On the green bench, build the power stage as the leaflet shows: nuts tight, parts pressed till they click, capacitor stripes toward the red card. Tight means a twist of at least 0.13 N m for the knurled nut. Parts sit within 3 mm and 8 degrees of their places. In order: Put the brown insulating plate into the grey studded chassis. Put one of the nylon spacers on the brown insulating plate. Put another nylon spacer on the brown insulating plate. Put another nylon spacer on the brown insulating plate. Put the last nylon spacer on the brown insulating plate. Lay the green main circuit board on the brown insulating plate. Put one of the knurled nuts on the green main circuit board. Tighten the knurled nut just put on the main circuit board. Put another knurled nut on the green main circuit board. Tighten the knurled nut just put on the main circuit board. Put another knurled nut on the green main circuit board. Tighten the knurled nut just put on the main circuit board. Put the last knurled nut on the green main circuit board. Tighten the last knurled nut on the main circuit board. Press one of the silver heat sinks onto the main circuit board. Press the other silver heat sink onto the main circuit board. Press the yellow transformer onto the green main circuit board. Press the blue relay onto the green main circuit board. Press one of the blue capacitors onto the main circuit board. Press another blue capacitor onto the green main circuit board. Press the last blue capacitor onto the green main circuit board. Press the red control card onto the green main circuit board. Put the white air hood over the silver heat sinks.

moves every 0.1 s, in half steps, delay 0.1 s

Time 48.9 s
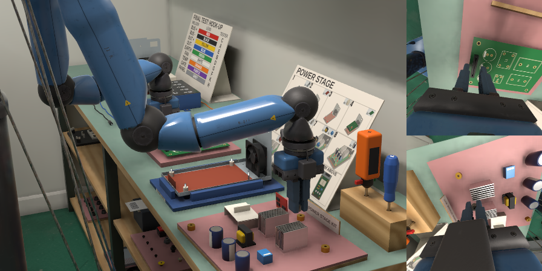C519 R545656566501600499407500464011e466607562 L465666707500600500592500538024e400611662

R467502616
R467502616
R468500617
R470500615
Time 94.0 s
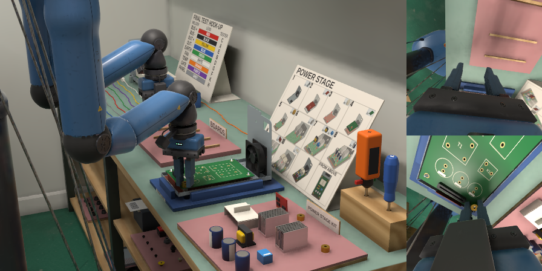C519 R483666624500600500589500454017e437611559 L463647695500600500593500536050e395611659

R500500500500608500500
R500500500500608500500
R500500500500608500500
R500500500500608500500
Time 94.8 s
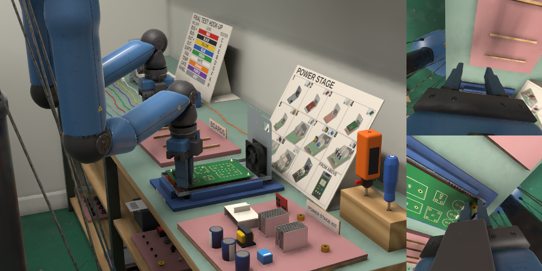C519 R483666624500600500450500413017e437611560 L463647695500600500593500536050e395611659

hold
hold
hold
hold
R500498500500538500500
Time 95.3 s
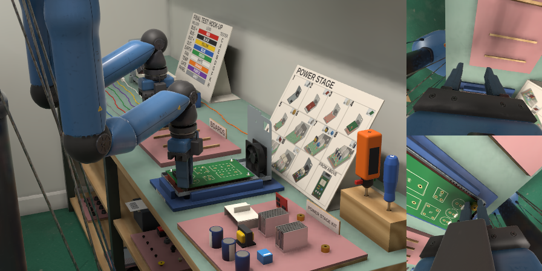C519 R483666624500600500465500406017e437611560 L463647695500600500593500536050e395611659

R500496500500576500500
R500496500500588500500
R500498500500584500500
R500498500500562500500
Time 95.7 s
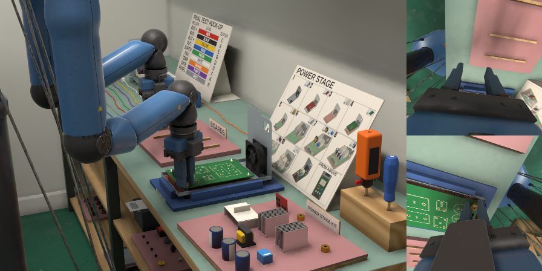C519 R483666624500600500428500431016e437611560 L463647695500600500593500536050e395611659

R500498500500542500500
R500498500500534500500
R500498500500532500500
R500498500500530500500
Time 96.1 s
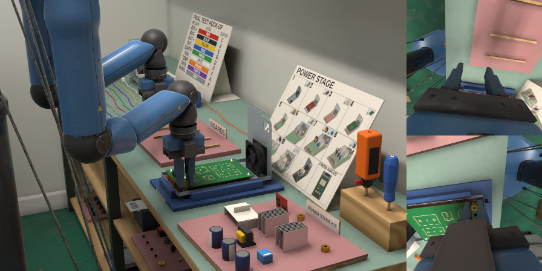C519 R483666624500600500408499462017e437611560 L463647695500600500593500536050e395611659

R500498500501528498500
R500500500500488500500
hold
hold
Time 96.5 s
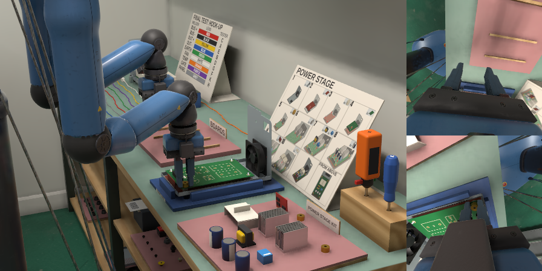C519 R483666624500600500405500468017e437611560 L463647695500600500593500536050e395611659

hold
hold
R500498500500544500500
R501498498500580500500
R501498498501558498500
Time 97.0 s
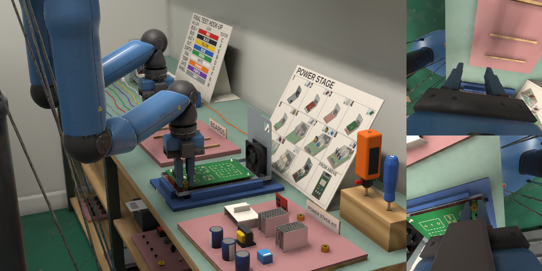C519 R483666624499600500401499489017e437611559 L463647695500600500593500536050e395611659

hold
hold
R502498501500500500500
R502498501500500500510
R502498501500500500507
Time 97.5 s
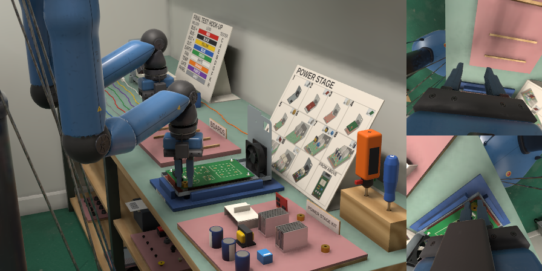C519 R483666624500600500400500507016e437611559 L463647695500600500593500536050e395611659

hold
hold
hold
hold
R498498499
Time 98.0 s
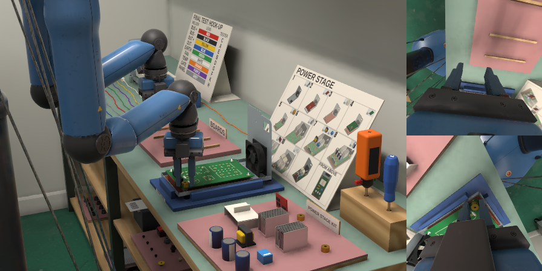C519 R484666624500600500400500507023e437611559 L463647695500600500593500536050e395611659

R498488499
R502476497500496500500
R521474486500472500500
R541478473500444500500
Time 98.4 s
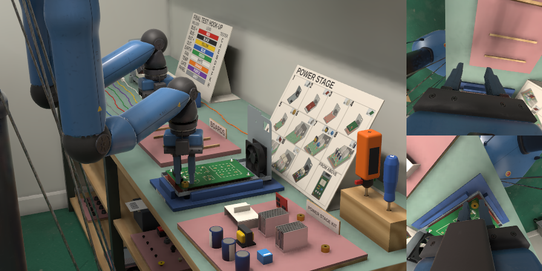C519 R484663624500600500400500505023e437611559 L463647695500600500593500536050e395611659

R552488465500426500500
R559496459498414499508
R558500461498410499500
R554500463500410500500
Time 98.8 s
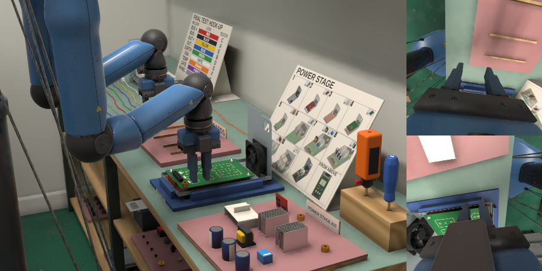C519 R495660617500600500411500454023e438611561 L463647695500600500593500536050e395611659

R550500465500408500500
R548498466498408499500
R548500466498410499500
R548500466498410499500
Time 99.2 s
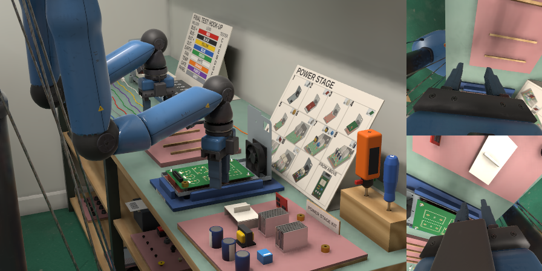C519 R506660609499600500462500408031e441611563 L463647695500600500593500536050e395611659

R547500468498408499500
R547498468500408500500
R547498468500408500500
R550500468500408500500
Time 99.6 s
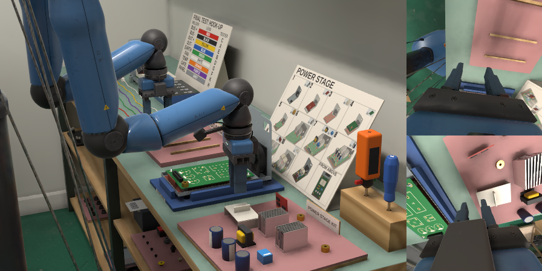C519 R517660601499600500530500405031e447611565 L463647695500600500593500536050e395611659

R551500466498410499500
R554502463500410497500
R554516463501410498500
R551530466500414500500
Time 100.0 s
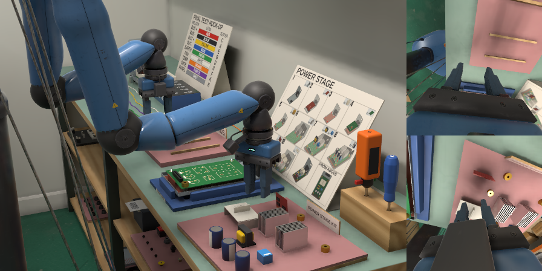C519 R529661594500600500585500447031e454609566 L463647695500600500593500536050e395611659

R535540477498428499500
R517540488498448499500
R505524496498474499500
hold
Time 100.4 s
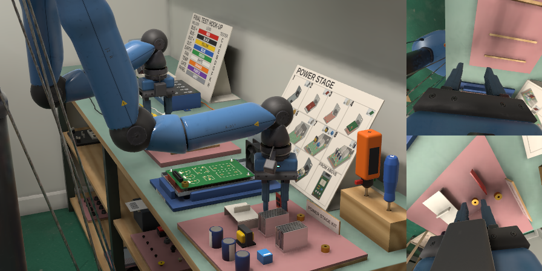C519 R537669588499600500600501498031e460608567 L463647695500600500593500536050e395611659

R497500500
R498500499500500500500
hold
R500502500
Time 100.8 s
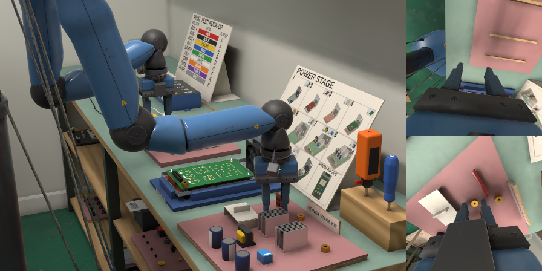C519 R537670588500600500600500501031e460608567 L463647695500600500593500536050e395611659

R500516500
R500528500503500500478
R500520500
hold
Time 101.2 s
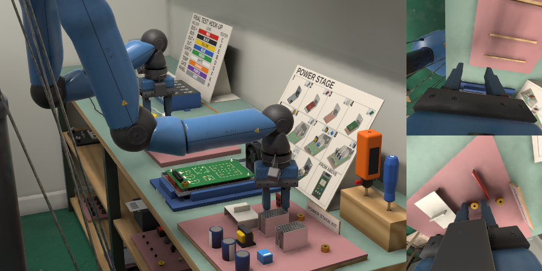C519 R537673588500600500600500501031e460608567 L463647695500600500593500536050e395611659

hold
hold
hold
R500498500
R500494500
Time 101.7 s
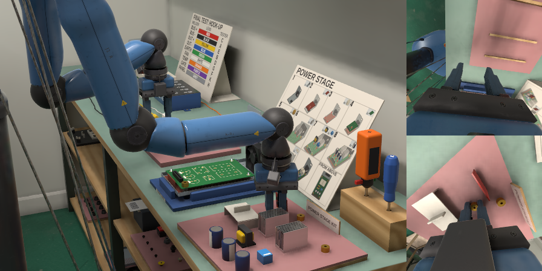C519 R537674588500600501600500501017e460608566 L463647695500600500593500536050e395611659

R500484500
R500462500
R500440500
R500416500
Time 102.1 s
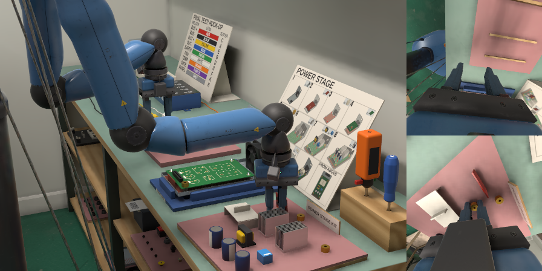C519 R537669588500600501600500501017e460608566 L463647695500600500593500536050e395611659

R499400502499498502500
R494402521499496502500
R488418546499494502500
R480450575500484500500
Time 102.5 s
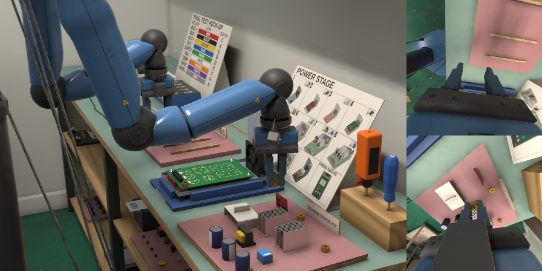C519 R536649590500600501600500503017e461608567 L463647695500600500593500536050e395611659

R472482599500474500500
R469498610500466500500
R469500612502462501500
R469500610502460501500
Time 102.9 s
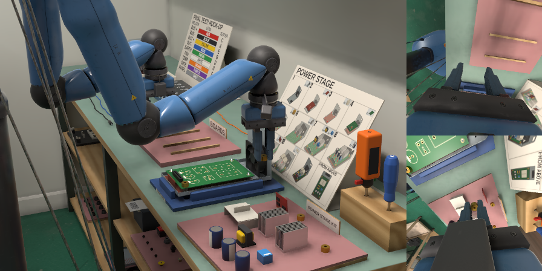C519 R531643610501600500598500521017e463607574 L463647695500600500593500536050e395611659

R469500610502458501500
R469498612502458501500
R470498611503460500500
R469498610501462498500
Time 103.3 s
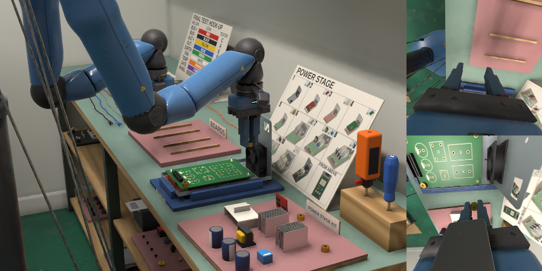C519 R524643635500600500586501550017e465604584 L463647695500600500593500536050e395611659

R469502610501466498500
R471514604502474501500
R476532590502480501500
R486560555
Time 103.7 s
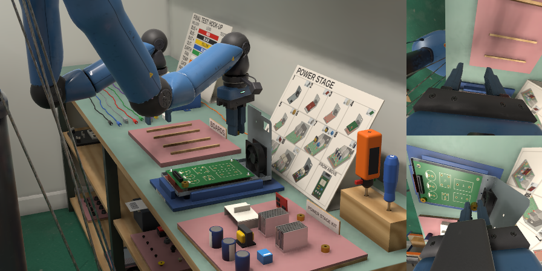C519 R516645661500600500569501572017e468596600 L463647695500600500593500536050e395611659

R495582519
R500574500503500500500
R501552496
R500526497
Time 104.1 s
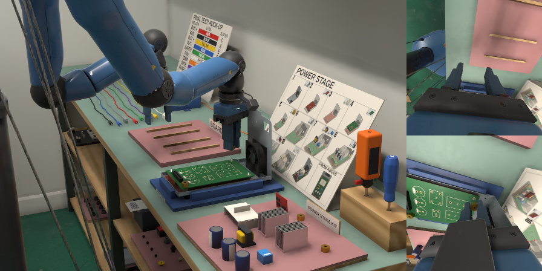C519 R515661666500600500567500574017e468595602 L463647695500600500593500536050e395611659

R500508500
hold
hold
R501498498
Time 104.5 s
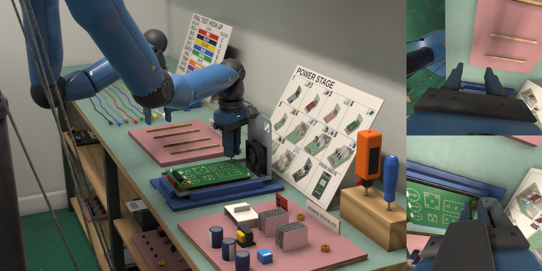C519 R515663666500600500567500574017e468595601 L463647695500600500593500536050e395611659

hold
R501502498
R500506500
R500508500
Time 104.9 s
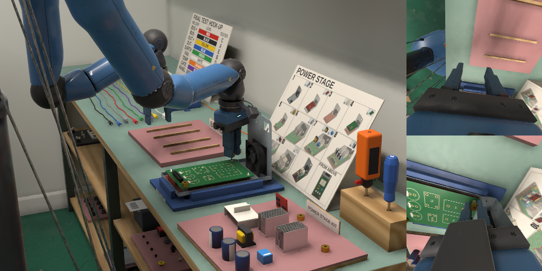C519 R515663666500600500567500574017e468595602 L463647695500600500593500536050e395611659

R500508500
R500508500
R500508500
R498508499498526499500
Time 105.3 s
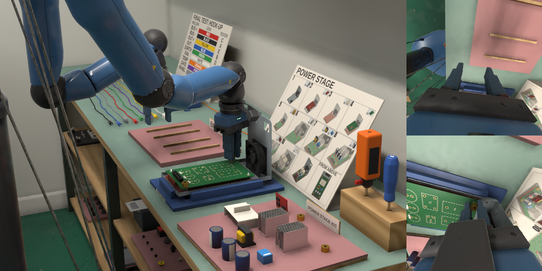C519 R515665666500600501567500574017e468595602 L463647695500600500593500536050e395611659

R500504500498574499500
R500500500500606500500
R500500500500614500500
R500502500500616500500
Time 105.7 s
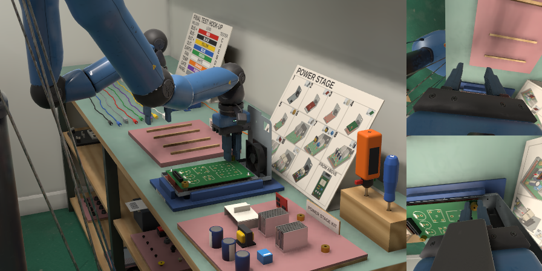C519 R515666666500600500597500523017e468595602 L463647695500600500593500536050e395611659

R498502499500616500500
R498502499500616500500
R498502499500616500500
R498502499500616500500
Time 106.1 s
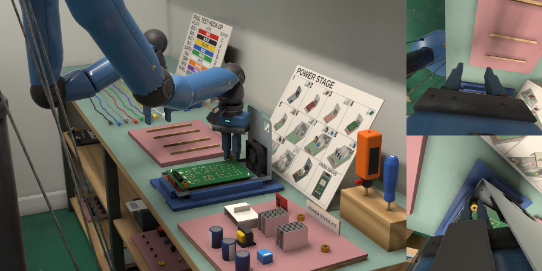C519 R515666666500600500585500448017e468595602 L463647695500600500593500536050e395611659

R500502500500616500500
R500502500500616500500
R500502500500616500500
R500502500500618500500
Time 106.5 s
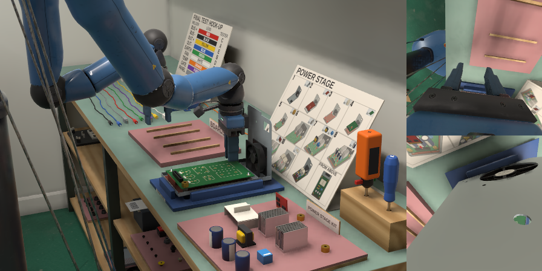C519 R515666666500600500502500400017e468595602 L463647695500600500593500536050e395611659

R500502500500616500500
R500502500500616500500
R500502500500616500500
R500502500500616500500
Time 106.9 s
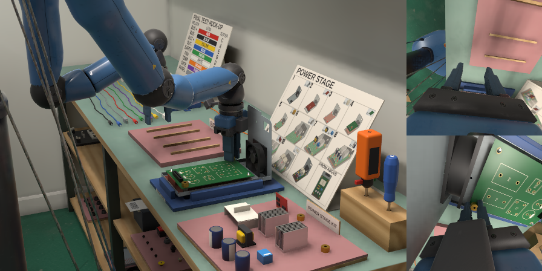C519 R515666666500600500423500436017e468595602 L463647695500600500593500536050e395611659

R500502500500616500500
R500502500500590500500
R500502500500542500500
R500502500500510500500
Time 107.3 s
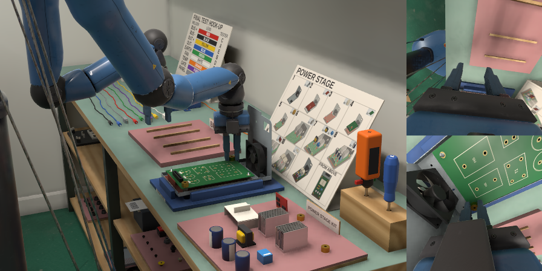C519 R515666666500600500400500501017e468595602 L463647695500600500593500536050e395611659

hold
hold
R500502500500500500510
R500502500500500500506
hold
